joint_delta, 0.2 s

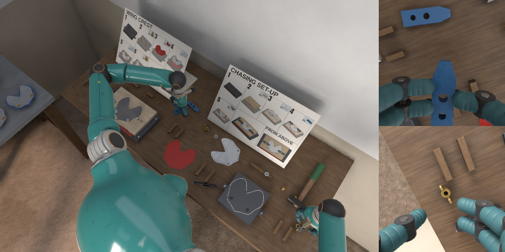R joints 89 80 -82 98 97 -78 -47, 479 -350 109, 0 0 -100, 11 99 0, 34, tips 0 -26 145, 12 25 146, -12 25 146. L joints 53 83 -44 115 -94 86 -52, 403 346 81, 1 -1 -100, -12 -99 1, 16, tips 0 18 128, 12 -15 130, -12 -15 130. Torso joints 468. Base. Camera 32 -259 1266, 26 39 -88, 80 -60 -2

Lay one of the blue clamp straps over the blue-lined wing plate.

R500500500501500500500501t500500500i500500500m500500500 L491540519527528502608486t500484492i500514493m500513493
